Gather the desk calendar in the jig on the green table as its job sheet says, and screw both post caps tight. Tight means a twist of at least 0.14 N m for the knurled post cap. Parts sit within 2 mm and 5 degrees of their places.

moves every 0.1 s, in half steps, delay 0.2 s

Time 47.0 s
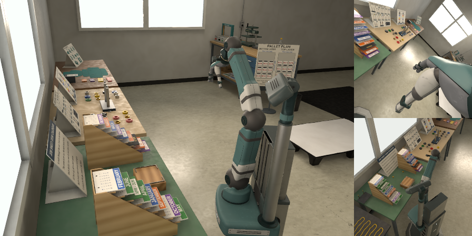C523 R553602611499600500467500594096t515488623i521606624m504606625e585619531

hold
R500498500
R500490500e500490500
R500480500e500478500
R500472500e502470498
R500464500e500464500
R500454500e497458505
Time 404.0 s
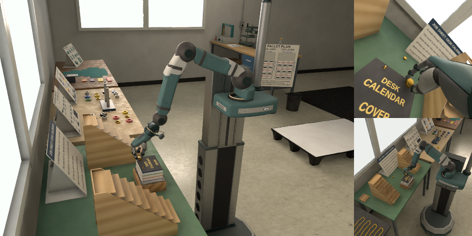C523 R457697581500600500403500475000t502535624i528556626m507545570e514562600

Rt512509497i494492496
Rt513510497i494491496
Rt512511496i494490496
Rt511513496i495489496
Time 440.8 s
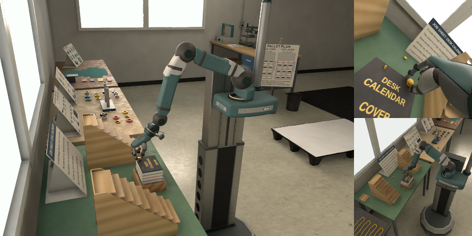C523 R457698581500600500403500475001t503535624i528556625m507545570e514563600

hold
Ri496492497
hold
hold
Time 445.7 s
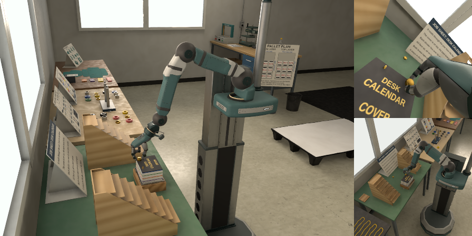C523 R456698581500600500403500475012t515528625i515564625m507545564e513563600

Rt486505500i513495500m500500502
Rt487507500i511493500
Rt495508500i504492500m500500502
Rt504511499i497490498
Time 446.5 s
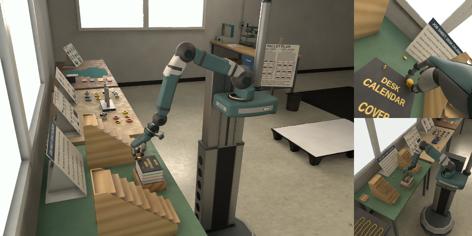C523 R456698581500600500403500475000t501536624i528557625m507545569e514563600

Rt512509498i495492496
Rt512509497i494492496
Rt513510497i494492496
Rt513512496i495491496
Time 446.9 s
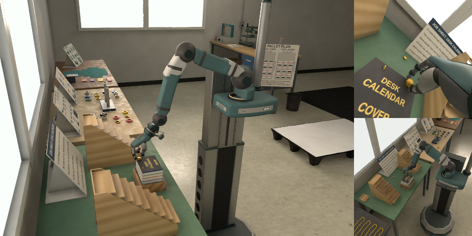C523 R456698581500600500403500475004t504533625i524559625m507545569e514563600

R502500501t512513496i496489496
Rt511514496
Rt505500499i498501500
Rt503498499i499504500
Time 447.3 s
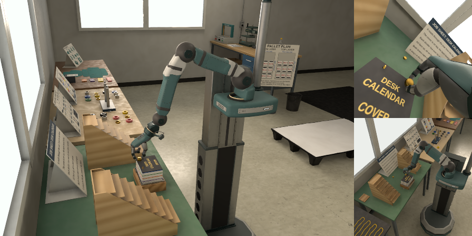C523 R456698581500600500403500475009t513530625i517563625m507545570e513563600

Rt502496500i499505500
Rt498497500i501504500
Rt492499500i507501500
Rt486504500i513496500
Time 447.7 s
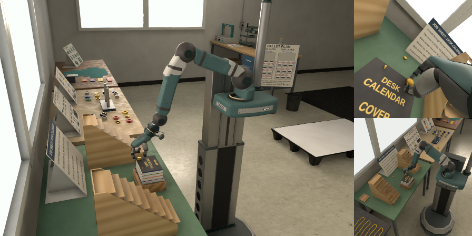C523 R457698581500600500403500475014t516527624i515567625m507545570e513563600

Rt485507500i513493500
Rt491508500i508492500
Rt500510500i500491499
Rt508512499i495488497
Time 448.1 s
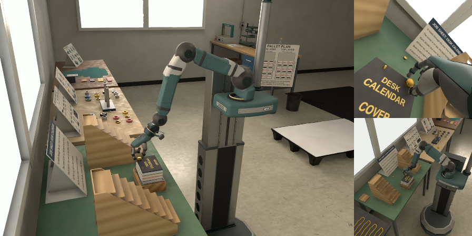C523 R457698581500600500403500475009t500530625i529563625m507545570e514563600

Rt511513498i494488496
Rt511508499i495492497
Rt511507499i495492497
Rt511508498i494492496
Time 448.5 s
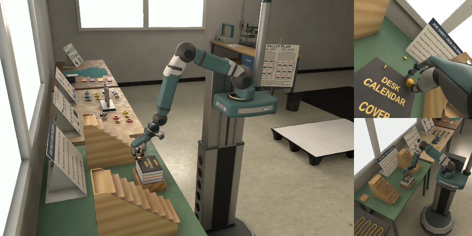C523 R457698581500600500403500475000t502536625i528557625m507545570e513563600

Rt512508497i494492496
Rt513510497i494491496
Rt513511496i495490496
Rt512512496i495489496
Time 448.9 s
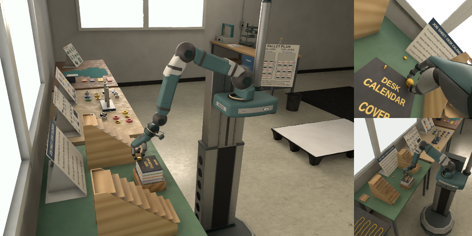C523 R456698581500600500403500475005t505532624i523561625m507545570e513563600

Rt510514496
Rt508514496
Rt503499500i498502500
Rt502496500i499505500
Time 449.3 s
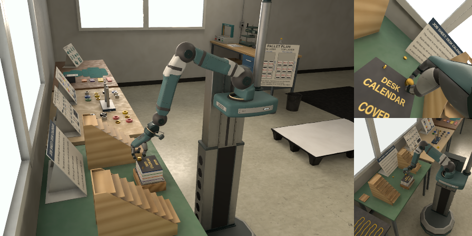C523 R456698581500600500403500475009t514530625i516563625m507545570e513563600

Rt500496500i499505500
Rt495498500i504503500
Rt488502500i511499500
Rt485506500i514494500
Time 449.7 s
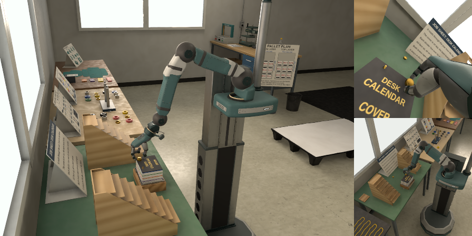C523 R457698581500600500403500475015t515526625i515567625m507545570e513563600

Rt488508500i511492500
Rt497509499i504491499
Rt506512499i497489498
Rt510513498i493488496
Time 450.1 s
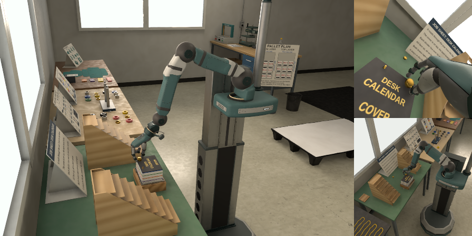C523 R457698581500600500403500475007t499531625i530561625m507545570e514563600

Rt511508499i494491497
Rt511507499
Rt512507499i495492497
Rt512509498i494492496
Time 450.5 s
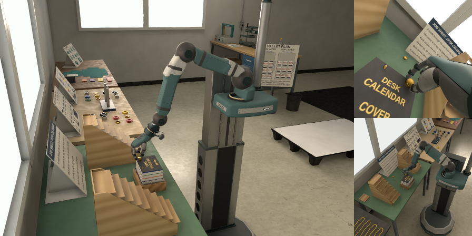C523 R457698581500600500403500475000t502536625i527557625m507545570e514563600

Rt512510497i494492496
Rt512511496i494491496
Rt512512496i495490496
Ri496489496
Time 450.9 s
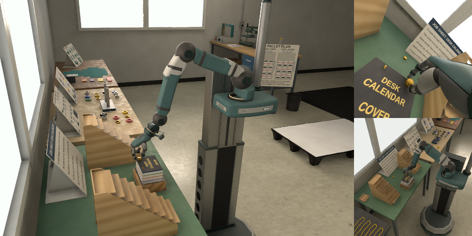C523 R456698581500600500403500475006t507532625i522561625m507545570e513563600

hold
Rt503500499i498501500
Rt502497499i499504500
Rt502496499i499505500
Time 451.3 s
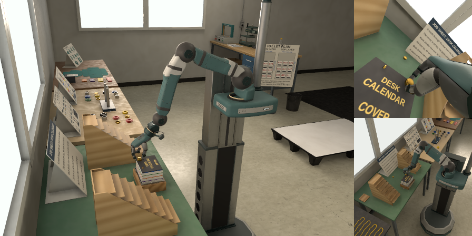C523 R456698581500600500403500475009t514530625i516563625m507545570e513563600

Rt498497500i502504500
Rt490500500i508500500
Rt485504500i513496500
Rt486508500i513493500
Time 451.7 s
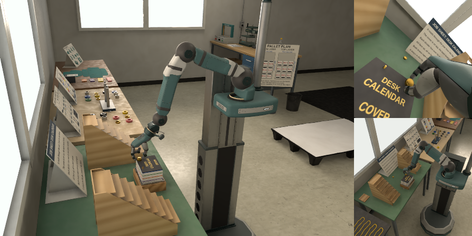C523 R457698581500600500403500475016t514526624i516568625m507545570e513563600

Rt493509500i507492499
Rt502511499i499490498
Rt509513499i494488497
Rt510512499i493488497
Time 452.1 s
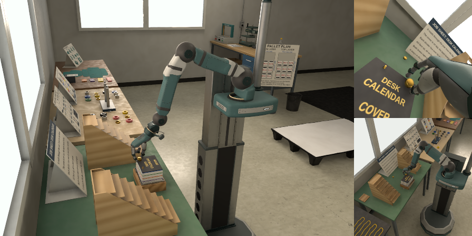C523 R457698581500600500403500475004t499534624i530560625m507545570e514563600

Rt511507500i495492498
Rt512507499i495492497
Rt512508498i495492496
Rt512509497i494492496
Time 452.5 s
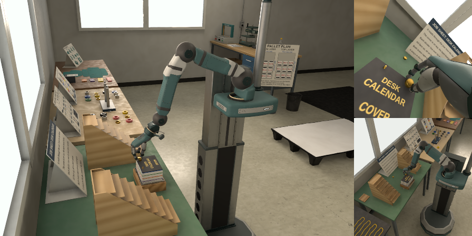C523 R457698581500600500403500475000t502536625i527558625m507545570e514563600

Rt512510497i494491496
Rt512511496i494490496
R500500500t512512496
Rt510514496i498488496
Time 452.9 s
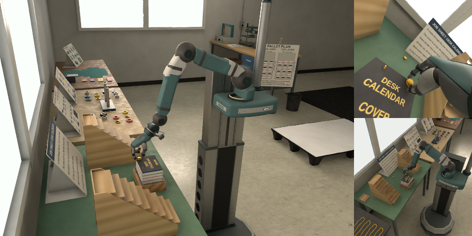C523 R456698581500600500403500475006t507532625i522561625m507545570e514563600

hold
Rt505498500i498503500
Rt505496500i498506500
Rt502496500i499505500
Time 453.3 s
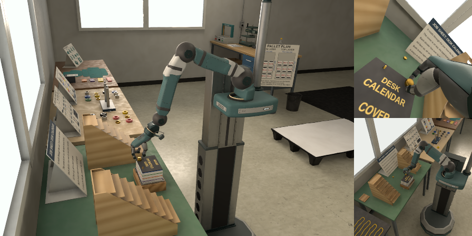C523 R456698581500600500403500475009t511530625i516562625m507545570e513563600

Rt494499500i505502500
Rt487503500i512498500
Rt485507500i514494500
Rt490508499i510493499
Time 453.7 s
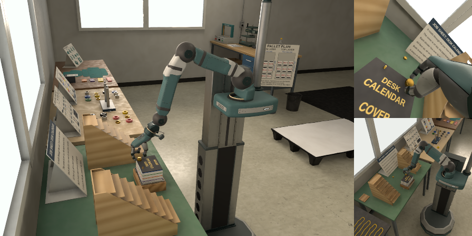C523 R456698581500600500403500475015t511526625i518567625m507545570e514563600

Rt499509499i502491499
Rt507512499i495489498
Rt510512499i493487497
Rt511508499i495492497
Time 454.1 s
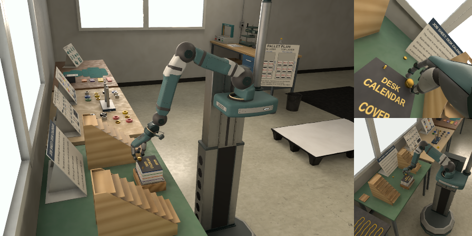C523 R456698581500600500403500475002t500535624i529558625m507545570e513563600

Rt511507499
Rt511508498i495492496
Rt512508498i494492496
Rt513509497i494492496
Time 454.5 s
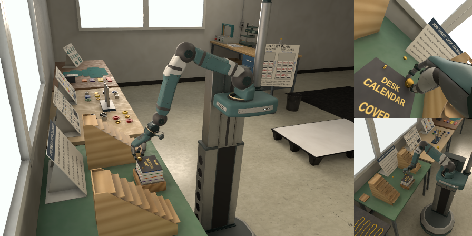C523 R456698581500600500403500475001t503535624i526558625m507545570e514563600

Rt514509497i494492496
Rt515510497i495491496
R501498503500500500500t515512497
Ri498489497
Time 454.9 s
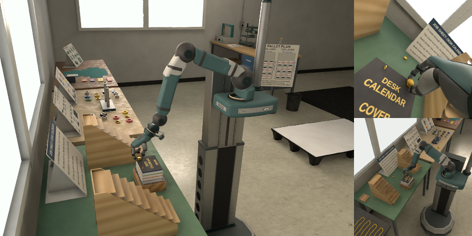C523 R456698581500600500403500475005t504533624i521560625m507545570e514563600

R501500503500500500500t510498501i498502501
Rt509495500i498505500
Rt508495500i499505500
Rt498497500i503503500
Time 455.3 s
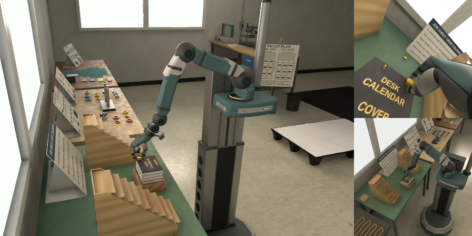C523 R456698581500600500403500475010t510529625i515564626m507545570e513563600

Rt490501500i510500500
Rt485505500i514495500
Rt487508500i513493500
Rt495509500i505492499
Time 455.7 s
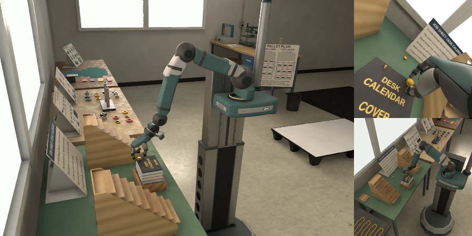C523 R457698581500600500403500475014t509527624i522567625m507545570e514563600

Rt504511500i497490498
Rt510513498i493487496
Rt511508499i494491497
Rt511507499
